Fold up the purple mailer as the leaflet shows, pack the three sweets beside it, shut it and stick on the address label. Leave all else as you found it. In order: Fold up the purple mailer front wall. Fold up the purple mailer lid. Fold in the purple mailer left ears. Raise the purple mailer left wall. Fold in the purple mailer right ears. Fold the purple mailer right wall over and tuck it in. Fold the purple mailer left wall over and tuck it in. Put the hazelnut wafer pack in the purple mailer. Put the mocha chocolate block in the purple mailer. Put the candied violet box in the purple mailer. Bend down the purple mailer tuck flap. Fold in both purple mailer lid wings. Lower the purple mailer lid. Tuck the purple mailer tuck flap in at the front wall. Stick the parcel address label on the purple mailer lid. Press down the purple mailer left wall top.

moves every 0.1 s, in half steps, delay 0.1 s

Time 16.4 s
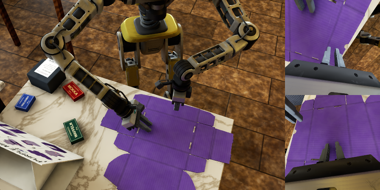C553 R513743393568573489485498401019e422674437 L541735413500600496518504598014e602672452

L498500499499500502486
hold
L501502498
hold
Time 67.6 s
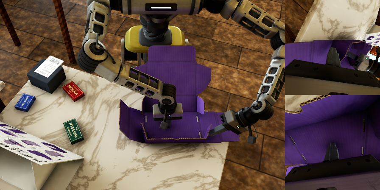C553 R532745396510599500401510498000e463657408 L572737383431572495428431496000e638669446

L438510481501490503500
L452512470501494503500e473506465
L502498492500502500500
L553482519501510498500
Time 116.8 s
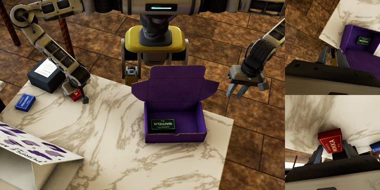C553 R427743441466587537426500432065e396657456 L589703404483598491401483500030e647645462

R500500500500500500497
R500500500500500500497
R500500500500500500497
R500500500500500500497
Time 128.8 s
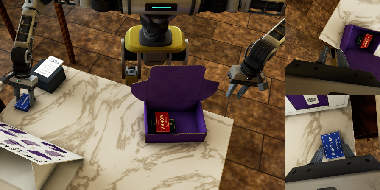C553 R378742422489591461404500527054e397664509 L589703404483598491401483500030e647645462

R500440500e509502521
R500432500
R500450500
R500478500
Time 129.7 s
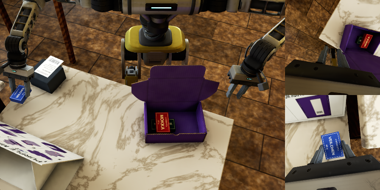C553 R378728423489591461404500527054e398663513 L589703404483598491401483500030e647645462

R507460488500486500500
R514430474500470500500e493496487
R523440456500452500500e486498467
R533466443500438500500
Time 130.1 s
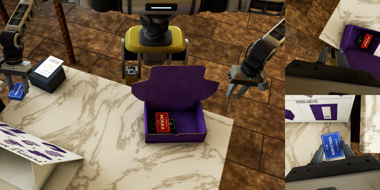C553 R380718419495591460401500512054e398662512 L589703404483598491401483500030e647645462

R555480439500434500500
R577486444500440500500
R595492458500456500500
R605496468498472499500e492492464
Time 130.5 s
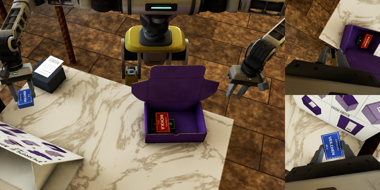C553 R394714406514592462406500466054e393659500 L589703404483598491401483500030e647645462

R609496474498480499500e494496465
R609496474500484500500
R610498477500484500500
R610498477500484500500
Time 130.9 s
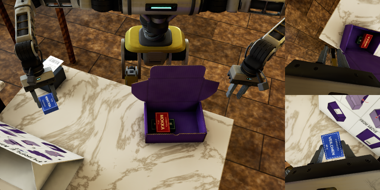C553 R418713400519592465412500452054e391657491 L589703404483598491401483500030e647645462

R608496476498484499500
R610496477498484499500
R610498477501484498500
R610498477501482498500e518472406
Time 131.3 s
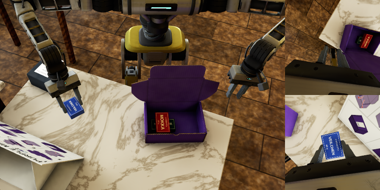C553 R439713396523591466418499443054e391652476 L589703404483598491401483500030e647645462

R609498478500482500500e526470400
R609496478500484500500e531472403
R609500483500484500500e544478401
R609500483498484499500e550480406
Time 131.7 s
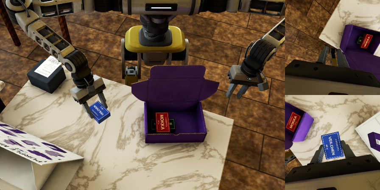C553 R467713391528592471427500431054e396646454 L589703404483598491401483500030e647645462

R610498484498484499500
R611498487500482500500
R611500487500482500500
R610500486501484498500e581492425
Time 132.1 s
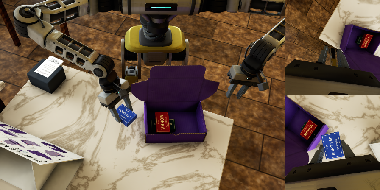C553 R492713387531592474437500422054e410643433 L589703404483598491401483500030e647645462

R610500486499484497500e582492435
R610500488498482499500
R610500488500482500500
R610500488500482500500
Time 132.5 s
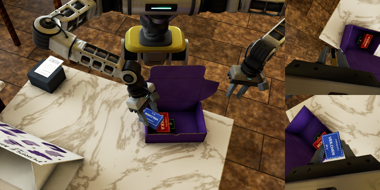C553 R516713385534592479448500415054e429642418 L589703404483598491401483500030e647645462

R610502497498472499500
R605506511498460499500
R587510528500446500500
R567516545500436500500
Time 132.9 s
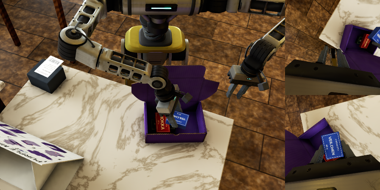C553 R540714386538592488471500404054e449645410 L589703404483598491401483500030e647645462

R551532550499436497500
R537552545499444497500
R520570526500466500500e525544500
R504580509500486500500e520542501
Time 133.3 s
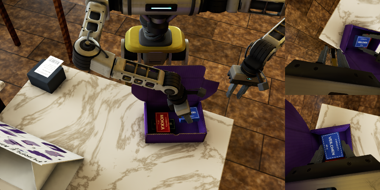C553 R550723396540591506514500401054e459654408 L589703404483598491401483500030e647645462

R499580502
R498572499
R500550500
R500530500500502500513
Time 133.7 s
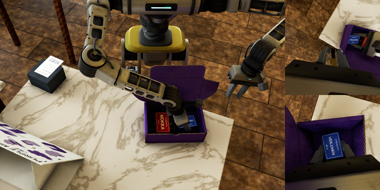C553 R550740396540591507517500402054e462664409 L589703404483598491401483500030e647645462

R498514499
R498504499500500500500
hold
hold
R500500500
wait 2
R500464500 L463516476502500517470
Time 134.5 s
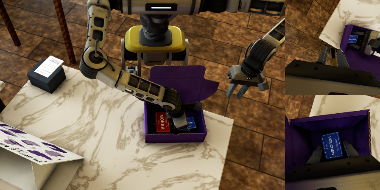C553 R550742396540591507517500401067e463666409 L589703404483598491401483500030e647645462

R500428500 L429534451505500534500
R499410497 L418540441505500537500
R496406498502504501475 L418540441505500534500
R479406493513518500500 L418538441503500533500
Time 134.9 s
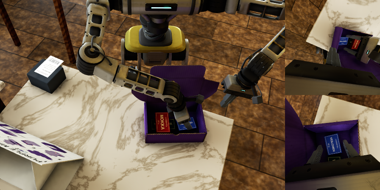C553 R550732396540591507517500401067e461659408 L580708397468594494405467499000e644646452

R460412486527532501460 L418538441503500533500
R445418480536544501466 L416538440504500536500
R440420482540550501481 L422534443503500538500
R439420490543550500500e445470514 L453520466500500525500
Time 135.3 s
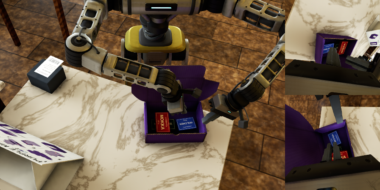C553 R544712394541590512500513401007e452650409 L562716384445583497417445498000e635653438

R444418500543550500500e445464518 L483506489500500509500
R451414515540550501500
R458414528542550502500
R469418540542552502500
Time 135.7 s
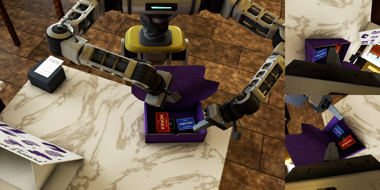C553 R530691393549584524459546421000e439643413 L553720378433575498425433497000e631658434

R481426553542552502500
R492438562542552502500
R502448564540552501500
R509458564540548501500
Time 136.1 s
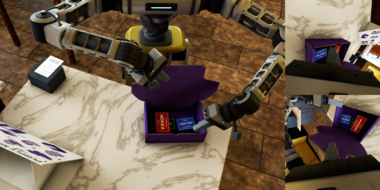C553 R525675404558576528434565461000e428636420 L553720378433575498425433498000e632658434

R510466558537544499500
R507478538525528500500
R502490517512512499500
R502496505504504500500
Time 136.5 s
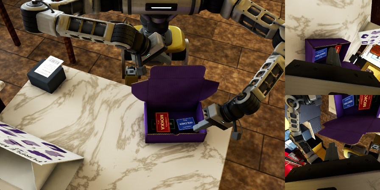C553 R526667416567570527428569500000e422632425 L553720378433575498425433498000e632658434

hold
R500500500
hold
R500504500 L500504500
R499520502 L500518500
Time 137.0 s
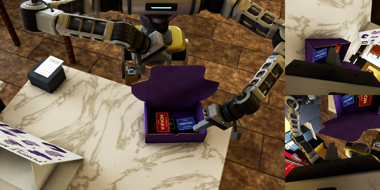C553 R527666416567569527428569503000e421631425 L553720378433575498425433497000e632658434

R498534504 L498534499
R500530496 L498532499
R499518484500502500500e504502497 L500522500
R501508478 L502512501
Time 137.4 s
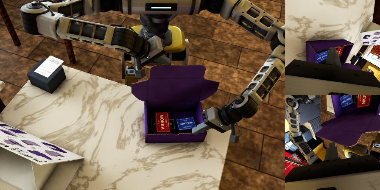C553 R527672416567569527428569503000e421634425 L553725378433575498425433498000e631661434

R501508473
R501508469
R501510469
R499510472
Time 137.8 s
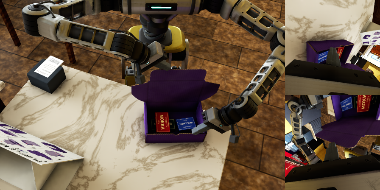C553 R527673411568569526428570503000e423634424 L553726378433574498426433498000e631661434

R499512477
R499512486
hold
hold
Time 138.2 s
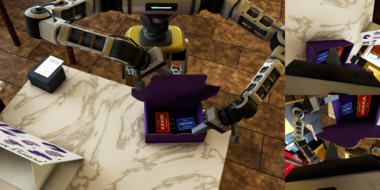C553 R527673406568568526429570503000e424636422 L553726378433574498426433498000e631661434

hold
R499512488
R501514478
R501518473
R501518476
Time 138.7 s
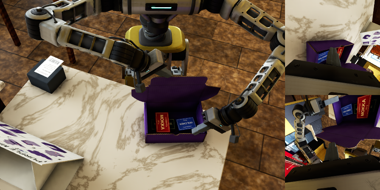C553 R527673404568568526429570503000e425636421 L553726378433574498426433498000e631661434

R500522482
R500522487
R499520493
hold
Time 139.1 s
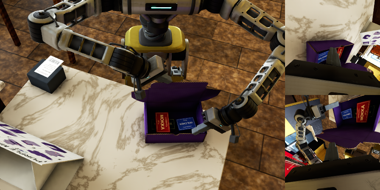C553 R527675399569568526429570503000e427638420 L553726378433574498426433498000e631661434

hold
hold
R500528496
R500540491
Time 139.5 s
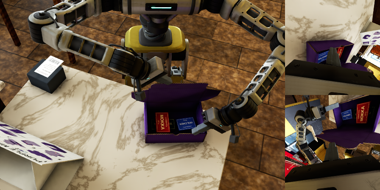C553 R527676398569568525429571503000e427638420 L553726378433574498426433498000e631661434

R496552500
R489556508
R488552505
R491550504501498503500
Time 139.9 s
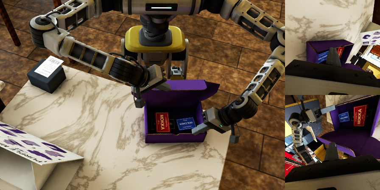C553 R527683397568568526429570503000e427642419 L553726378433574498426433498000e631661434

R494548506
R495540509
R495498513
R498452517
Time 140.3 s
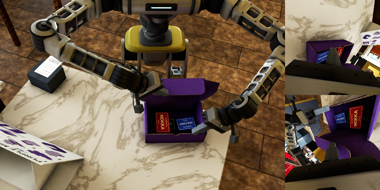C553 R526692399568568526429570503000e426646419 L553726378433574498426433498000e631661434

R498434526e494456511
R492436532 L504504500
R463444523499500502500 L523478508501502498500
R429454510496500503500 L547450514501504498500
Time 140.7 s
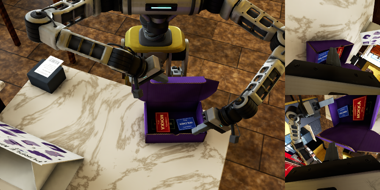C553 R524679405567569526428569502000e423638422 L554725378433574498426433498000e631661434

R412476508489500503500 L567446522499506497500
R406498511485502503500 L586464530500508496500
R405508513482502504500 L593472534500510496500
R405514513481502506500 L591472537501508498500
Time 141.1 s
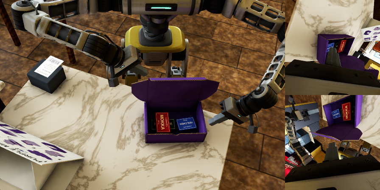C553 R504674407566573519426568498000e410638434 L570715384435576501424435501000e638657443

R415534516484500505500 L579470551501508498500
R432556518486500504500 L564472568
R461576518492500502500 L537474583501504498500
R483588518 L514476593
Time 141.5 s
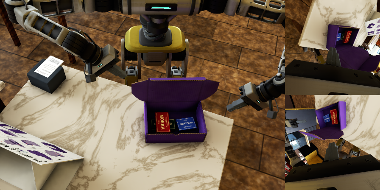C553 R487684410564576509424565490000e398644451 L586709397436577504423436505000e646654458

R496592516499500502500e494516511 L500478593
R499582515 L496480584
R500552509 L498488555
R498524504 L500494525
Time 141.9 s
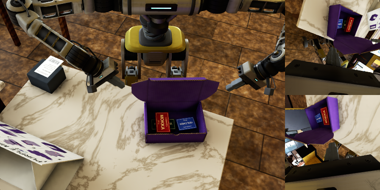C553 R486702414564577509424564490000e396648454 L586704416436577504423436505000e651653477

R500508500 L499498506
R500502500 L499500502
hold
hold
R521500502 L478502502
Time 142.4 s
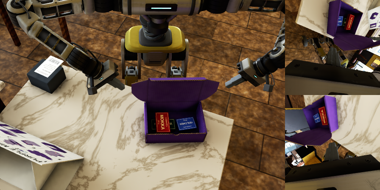C553 R486704414564577508424564490000e396649454 L586704418436577505423436505000e651652480

R539500503 L459502501
R535500498 L464500495
R522500489 L478500486
R515502476 L487500477
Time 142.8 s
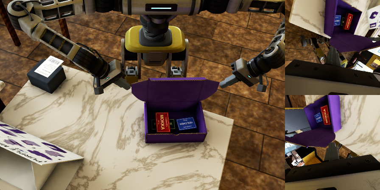C553 R491704414563577509424564489000e398649449 L581704418436577505423436505000e651653477

R515504467500500496500 L487502468499500502500
R516506465502500492500 L486504463501500507500e496498461
R515508467501500489500 L485506465501500512500e496496464
R510508481 L489506478
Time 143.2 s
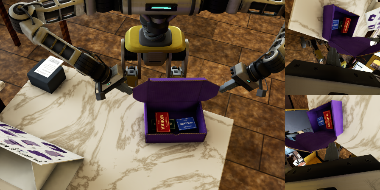C553 R494704409565576509425565490000e401649445 L579704412436577505423436505000e650652470

hold
hold
R504504502
R504504500501498498500 L494504499
